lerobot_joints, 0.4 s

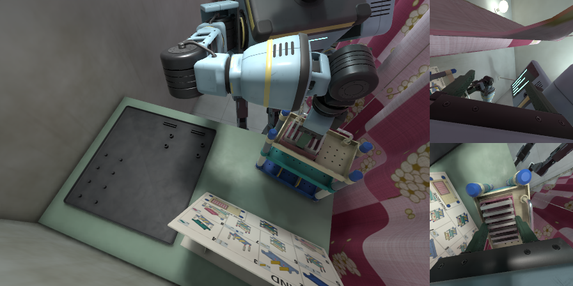R joints 139 29 -91 97 -67 97 24, 469 -109 273, 0 1 -100, -71 70 1, 58. L joints -24 4 3 143 -11 51 104, 252 223 224, 55 -24 80, -81 9 58, 110. Torso joints 428. Base. Camera 682 -383 741, -45 6 -89, 20 98 -3
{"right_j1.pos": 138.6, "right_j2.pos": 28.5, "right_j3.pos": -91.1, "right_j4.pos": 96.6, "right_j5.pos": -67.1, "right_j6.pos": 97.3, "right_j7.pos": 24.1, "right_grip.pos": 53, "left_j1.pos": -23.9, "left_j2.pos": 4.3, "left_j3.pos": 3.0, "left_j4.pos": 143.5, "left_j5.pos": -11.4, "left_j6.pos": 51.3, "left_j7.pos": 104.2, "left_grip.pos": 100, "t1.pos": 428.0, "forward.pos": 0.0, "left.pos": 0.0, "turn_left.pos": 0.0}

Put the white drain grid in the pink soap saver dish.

{"right_j1.pos": 137.9, "right_j2.pos": 28.9, "right_j3.pos": -92.0, "right_j4.pos": 97.8, "right_j5.pos": -67.9, "right_j6.pos": 95.9, "right_j7.pos": 24.5, "right_grip.pos": 43, "left_j1.pos": -23.9, "left_j2.pos": 4.3, "left_j3.pos": 3.1, "left_j4.pos": 143.6, "left_j5.pos": -11.4, "left_j6.pos": 51.2, "left_j7.pos": 104.3, "left_grip.pos": 100, "t1.pos": 427.5, "forward.pos": 0.0, "left.pos": 0.0, "turn_left.pos": 0.0}
